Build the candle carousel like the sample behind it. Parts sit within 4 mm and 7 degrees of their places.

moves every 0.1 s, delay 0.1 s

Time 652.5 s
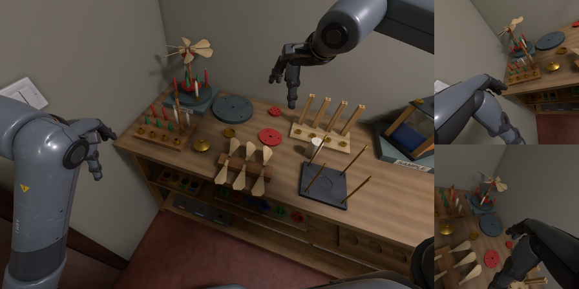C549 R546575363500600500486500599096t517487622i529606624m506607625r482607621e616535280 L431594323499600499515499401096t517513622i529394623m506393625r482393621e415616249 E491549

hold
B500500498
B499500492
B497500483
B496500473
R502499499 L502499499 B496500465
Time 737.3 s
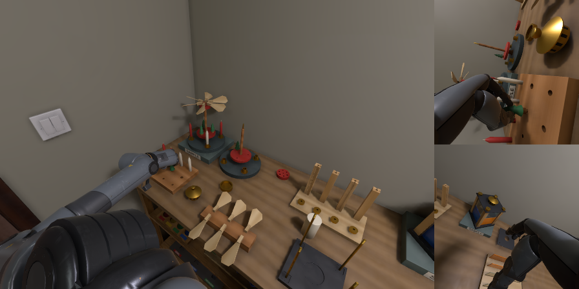C536 R639580249500600500582500558096t517487622i529606623m506607625r482607621e598540148 L450644412490577564410520461001t517467623i524444625m506456570r487460562e410596289 E554536

L524479471500495500500
L530476466500491500500i499506498m500500497r500499498
L538476472500488500500e540544474
L546480483501486500500
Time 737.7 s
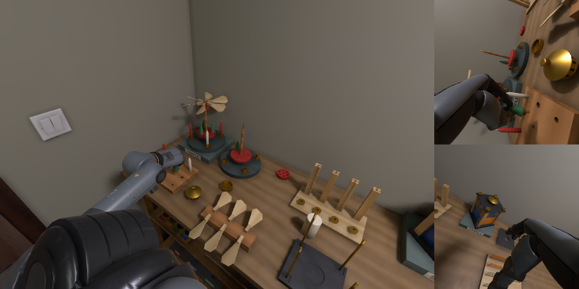C536 R639580249500600500582499558096t517487622i529606623m506607625r482607621e598540148 L461634400484577562414520452001t516467623i524444625m506456567r487459559e420610276 E554536

L552485495501485500500m500499499r500499499
L555489505500485500500
L555491511500485500500
L554494515500485500500
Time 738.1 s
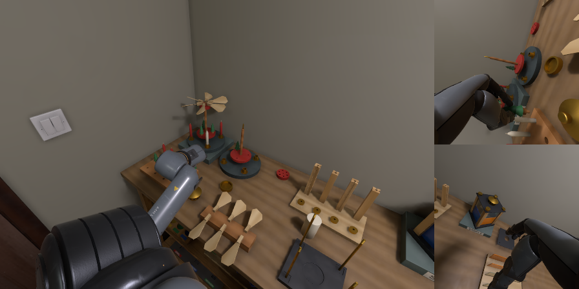C536 R639580249500600500582500558096t517487622i529606623m506607625r482607621e598540148 L483629398471577557427521435002t516467623i524444625m506455565r487458558e447626282 E554536

L554495517500485500500e548507536
L554496519501485501500e543500538
L551498522501486501500
L551499524501486500500
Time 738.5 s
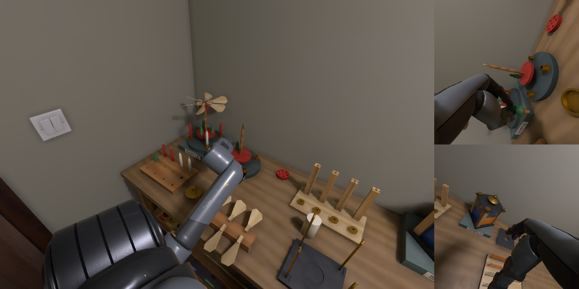C536 R639580249500600500582499558096t517487622i529606623m506607625r482607621e598540148 L506627405458576549444521420002t516467623i524444625m506455565r487458558e469627298 E554536

L551500526501485500500
L549503528500485500500
L544506532500487500500
L537509537501490499500
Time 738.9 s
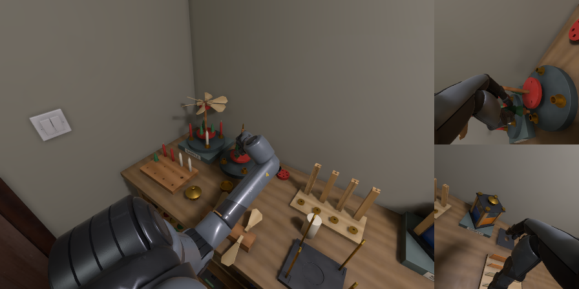C536 R639580249500600500582499558096t517487622i529606623m506607625r482607621e598540148 L528628417448576539463521409002t516467623i524444625m506455565r487458558e492618312 E554536

L526512535501493499500
L514512528
L505509518500499499500
L500505508
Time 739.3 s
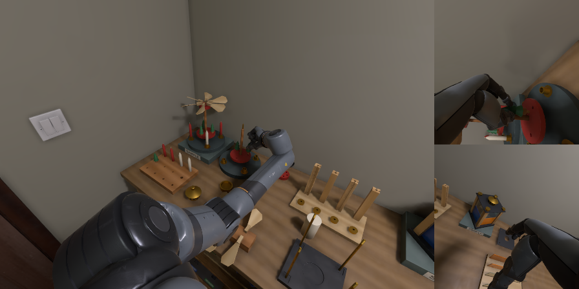C536 R639580249500600500582500558096t517487622i529606623m506607625r482607621e598540148 L538632430444576535472522407002t516467623i524444625m506455565r487458558e502607322 E554536

hold
L499501500500501500500
hold
hold
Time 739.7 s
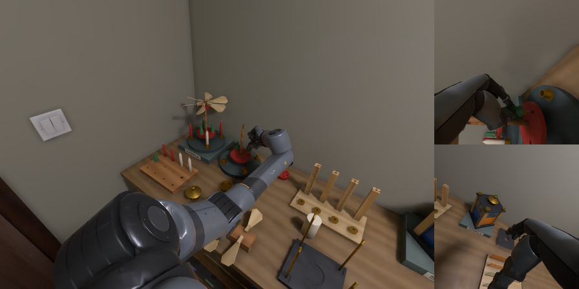C536 R639580249500600500582500558096t517487622i529606623m506607625r482607621e598540148 L538633431445576535472522407002t516467623i524444625m506455565r487458558e502607322 E554536

L500503499501500499500
L500504499501499499500
L500504499
L500503500
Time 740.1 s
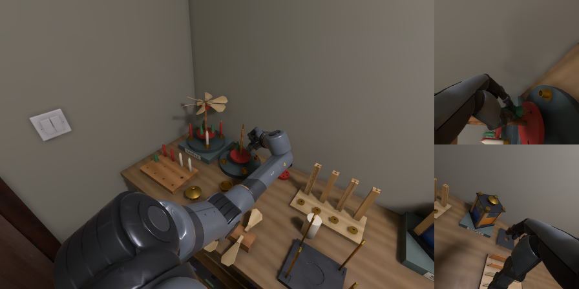C536 R639580249500600500582500558096t517487622i529606623m506607625r482607621e598540148 L538634431445576535473523407002t516467623i524444625m506455565r487458558e502607322 E554536

L500505500
L500505500
Lt502494498
hold
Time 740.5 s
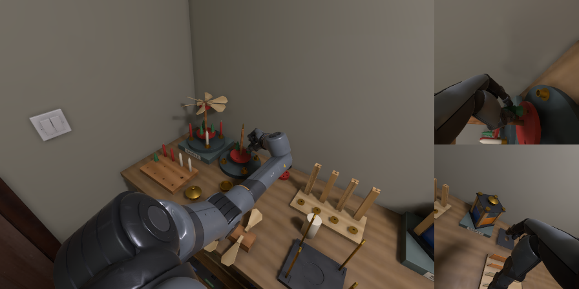C536 R639580249500600500582500558096t517487622i529606623m506607625r482607621e598540148 L538636431445576535473523407002t516467623i524444625m506455565r487458558e502607322 E554536

hold
L500503500
L500506500
hold
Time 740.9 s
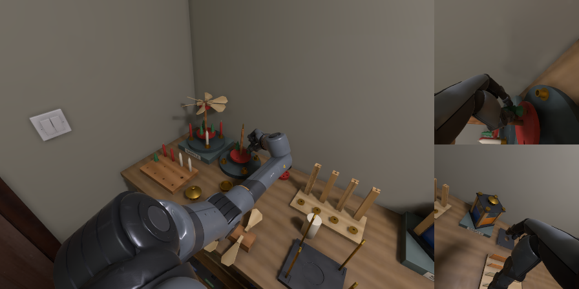C536 R639580249500600500582500558096t517487622i529606623m506607625r482607621e598540148 L538637431445576535473523407002t517467623i524444625m506455565r487458558e502608322 E554536

hold
L500500500
hold
hold
Lt502495499i500505499
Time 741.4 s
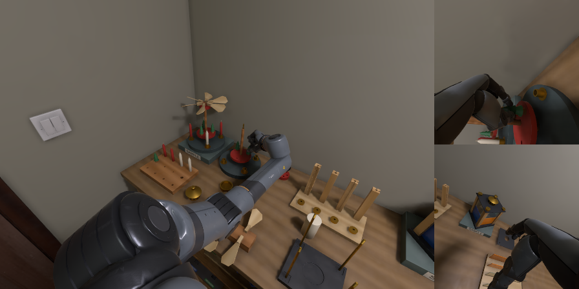C536 R639580249500600500582500558096t517487622i529606623m506607625r482607621e598540148 L538637431445576535473523407001t517467623i524444625m506455565r487458558e502607322 E554536

L500500500500499500500t501498500i500502500
Lt500501500i500499500
L500499500500501500500t500501500
L499493500t500502500i500498500
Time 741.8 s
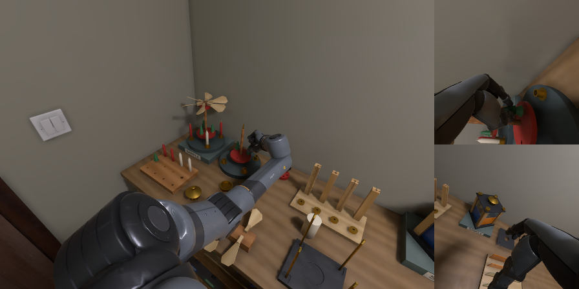C536 R639580249500600500582500558096t517487622i529606623m506607625r482607621e598540148 L538637431445576535473523407004t517469623i524442625m506455565r487458558e502607322 E554536

L499486500t500503500i500497500
L500482498t500506500i501493500m500500502r500500501
L499481494t500506500i501491500m500501505r500501504
L497482483t500504500m500501507r500501505
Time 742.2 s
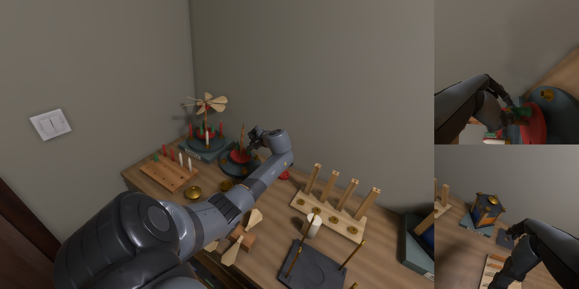C536 R639580249500600500582500558096t517487622i529606623m506607625r482607621e598540148 L538631430446576535473523407010t516473623i525438625m506455566r487458559e502608322 E554536

L493483473499501499500t500501500m500500506r500501505
L481486472497503498500m500500504r500501505
L467488477496504496500m500500503
L455492486494505495500
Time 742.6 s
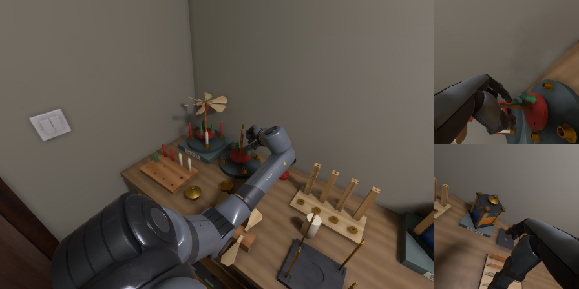C536 R639580249500600500582500558096t517487622i529606623m506607625r482607621e598540148 L530624419450579535470522407014t516475623i525432625m506456574r487460566e495617313 E554536

L447496493493506494500
L444498498493507493500
L445499501493507493500
L445499502493507494500
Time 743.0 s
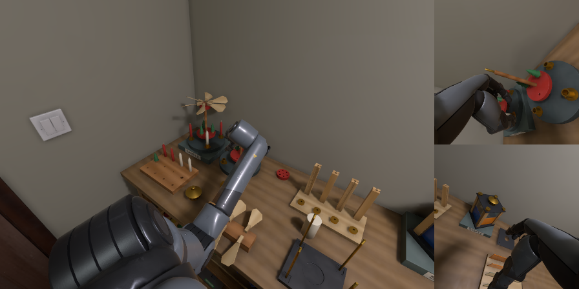C536 R639580249500600500582500558096t517487622i529606623m506607625r482607621e598540148 L507623417462587530462515409014t516475623i525432625m506456575r487460566e483622309 E554536

L446500502493507494500
L445500503493507493500
L445501503492507493500
L446501503493507493500
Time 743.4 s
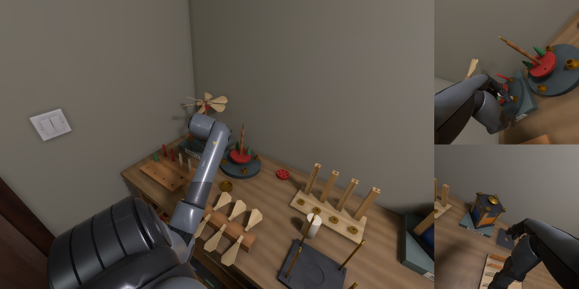C536 R639580249500600500582500558096t517487622i529606623m506607625r482607621e598540148 L484624418474594524453509412014t516475623i525432625m506456575r487460566e471622311 E554536

L446501503493507493500
L445501503493507493500
L445502504493507493500
L446506507492507493500
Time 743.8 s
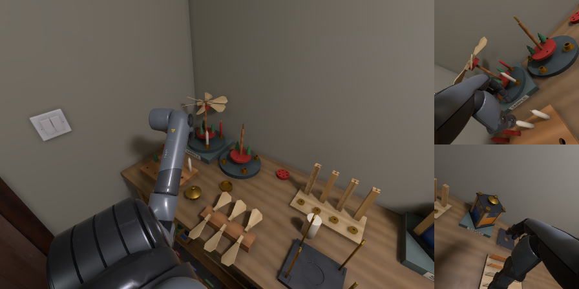C536 R639580249500600500582500558096t517487622i529606623m506607625r482607621e598540148 L463624419485597517446506416014t516475623i525432625m506456575r487460566e462619314 E554536

L447509510492507493500
L448512512493507493500
L451516515494507493500
L458520519495505495500
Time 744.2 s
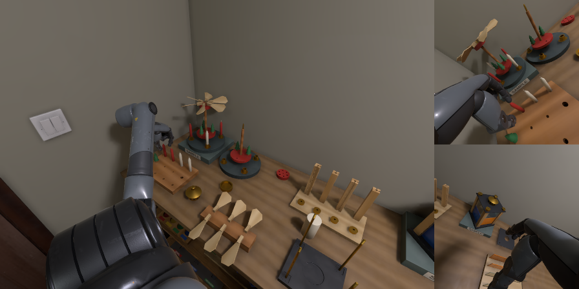C536 R639580249500600500582499558096t517487622i529606623m506607625r482607621e598540148 L438630424499600505436503423014t516475623i525432625m506456575r487460566e448606325 E554536

L465523521497504496500
L475521518498502498500
L483517514
L492510508
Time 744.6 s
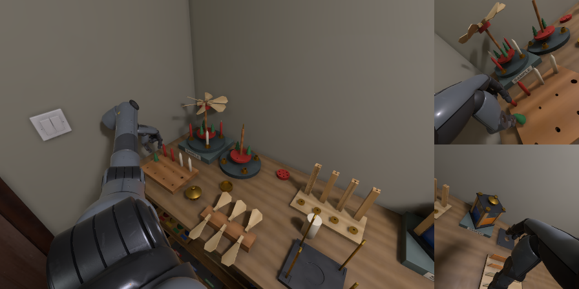C536 R639580249500600500582499558096t517487622i529606623m506607625r482607621e598540148 L427639432504600501433503426014t516475623i525432625m506456575r487460566e443588336 E554536

L498504502
hold
hold
L502509499
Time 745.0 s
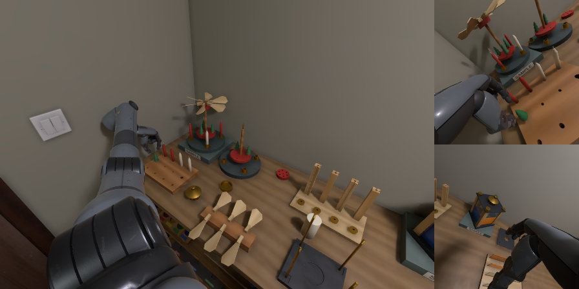C536 R639580249500600500582500558096t517487622i529606623m506607625r482607621e598540148 L426639432503600502434503425014t516475623i525432625m506456575r487460566e443587337 E554536

L503517497499501501500
L503520497
L501517499
L500511500
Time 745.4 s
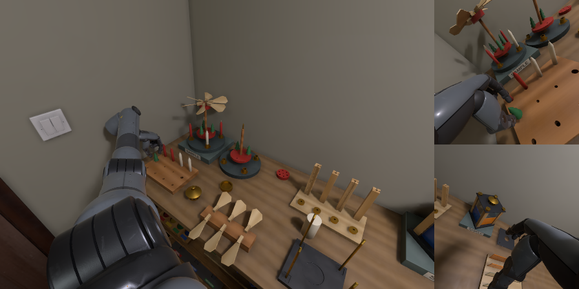C536 R639580249500600500582500558096t517487622i529606623m506607625r482607621e598540148 L427647431502600501433502426014t516475623i525432625m506456575r487460566e444588337 E554536

hold
hold
hold
Lt500496500i499506499
hold
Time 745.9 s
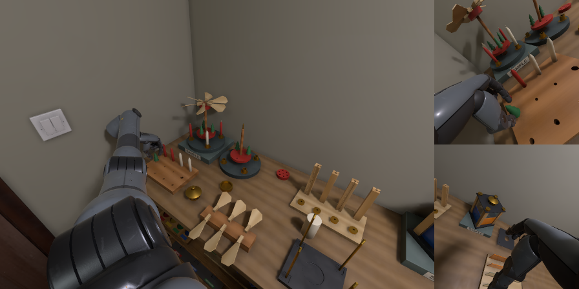C536 R639580249500600500582500558096t517487622i529606623m506607625r482607621e598540148 L427648431502600501433502426014t516475623i525432625m506456575r487460566e444587337 E554536

Lt500496500i499506500
Lt500497500i499504500
Lt500497500i499504500
Lt500497500i499505500
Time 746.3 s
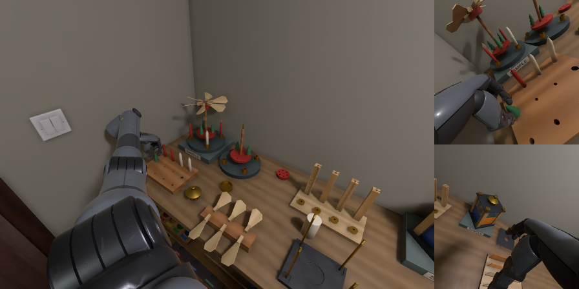C536 R639580249500600500582500558096t517487622i529606623m506607625r482607621e598540148 L427648431502600501433502426006t517470623i525439625m506456575r487460566e445587337 E554536

Lt500496500i499505500
Lt500496500i499505500
Lt501499500i500503499
Lt501495498i499506497m500500498r500500498
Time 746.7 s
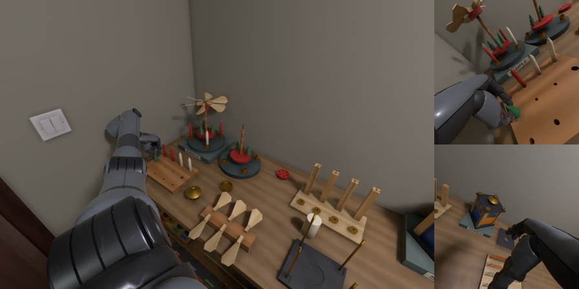C536 R639580249500600500582500558096t517487622i529606623m506607625r482607621e598540148 L427648431502600501433502426002t516468624i524443626m506456575r487460566e444587337 E554536

L500496500t501494498m500500497r500500497
L501489500t501492498i499507498
L505480499500499500500m500500497r500500497
L513472497500497500500m500500497r500500497
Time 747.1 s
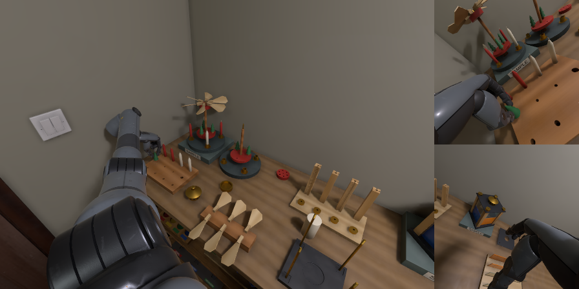C536 R639580249500600500582500558096t517487622i529606623m506607625r482607621e598540148 L427645431502600501433502426001t516467623i524444625m506456572r487460564e444590335 E554536

L521466495500494499500m500500497
L527461494500489499500m500500497r500500497
L532463494500485500500
L539470493500483500500m500500497r500499498
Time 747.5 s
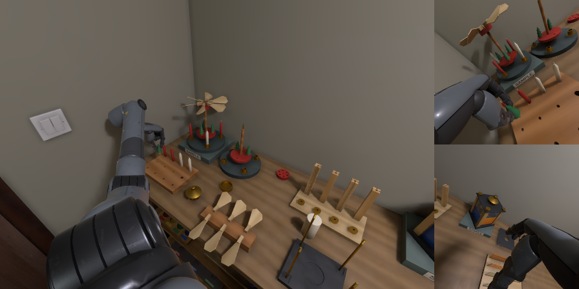C536 R639580249500600500582500558096t517487622i529606623m506607625r482607621e598540148 L437630430502600501443502418001t516467623i524444625m506456568r487460560e448602329 E554536

L544478492500482499500
L547484491500482499500
L548489491500482499500m500499499r500499499
L549492491500482500500
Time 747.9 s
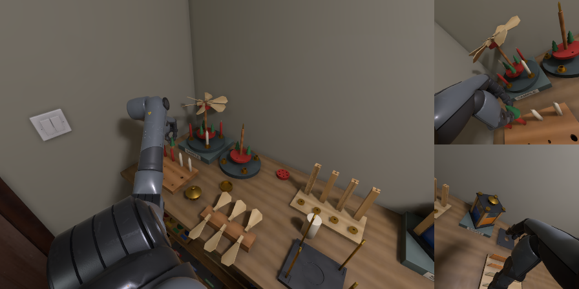C536 R639580249500600500582500558096t517487622i529606623m506607625r482607621e598540148 L456621426502600503468503405001t516467623i524444625m506456566r487459559e459612323 E554536

L549495491500482500500
L549497491500481499500
L549499492500481499500
L549501493500482500500
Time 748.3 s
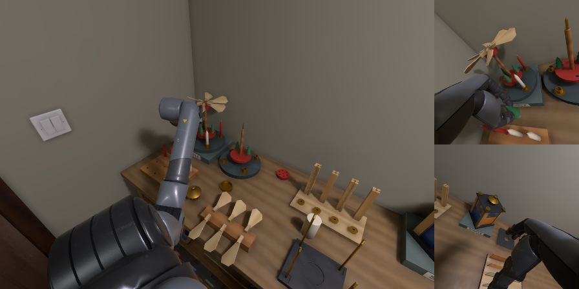C536 R639580249500600500582500558096t517487622i529606623m506607625r482607621e598540148 L477619422501600504496504400001t516467623i524444625m506455565r487458558e472616320 E554536

L549504494500482500500
L549506495500482500500
L548509498500482500500
L547513501500482500500
